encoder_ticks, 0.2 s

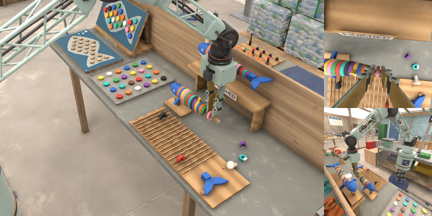R joints 43 55 74 1 52 -11, 733 -644 126, 1 1 -100, -52 -85 -1, 21. Torso joints 187. Base. Camera -346 -917 1027, 70 33 -63, 43 -90 0
2534,2673,2884,2055,2635,1918,21,187,0,0,2048

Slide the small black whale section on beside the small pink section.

2532,2662,2889,2055,2642,1931,21,187,0,0,2048
